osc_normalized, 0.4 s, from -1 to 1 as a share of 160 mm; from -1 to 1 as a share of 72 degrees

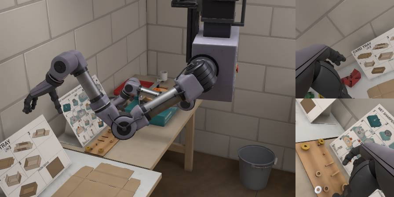R 555 -259 134, -1 0 -100, 95 32 -1, 43, tips 15 7 121, 24 85 122, 5 43 75, -11 40 66, -27 38 60. L 593 425 527, 0 0 -100, -100 0 0, 96, tips 15 12 123, 26 -105 124, 5 -106 125, -16 -106 122, -40 -102 103. Base. Camera -103 1630 1202, 22 -88 -43, -97 -24 -1

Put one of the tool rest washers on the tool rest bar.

[-0.052, 0.041, -0.387, 0.001, 0.001, 0.018, 0.55, 0.001, 0.066, -0.048, -0.002, -0.052, -0.041, 0.000, 0.000, 0.000, 0.000, 0.000, 0.000, 0.000, 0.000, 0.000, 0.000, 0.000, 0.000, 0.000, 0.000, 0.000, -1.00, 0.000, 0.000, 0.000, 0.000, 0.000, 0.000, 0.000, 0.000, 0.000, 0.000, 0.000, 0.000, 0.000, 0.000, 0.000, 0.000, 0.000, 0.000]
